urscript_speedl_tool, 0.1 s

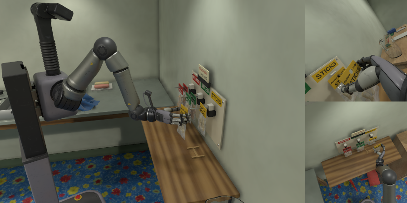R 118 459 896, 95 2 31, 31 -5 -95, 63, tips 13 1 105, 18 77 105, 3 77 105, -10 77 102. Base. Camera 688, -1 41 91, 100 2 0

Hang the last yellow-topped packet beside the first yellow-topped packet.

speedl(in_tool([-0.001, -0.006, 0.044, -0.12, 0.28, 0.13]), a=5)
rq_move(101)
set_thumb([0.000, 0.000, 0.000])
set_index([0.000, 0.000, 0.000])
set_middle([0.000, 0.000, 0.000])
set_ring([0.000, 0.000, 0.000])
set_base([0.000, 0.000, 0.00])
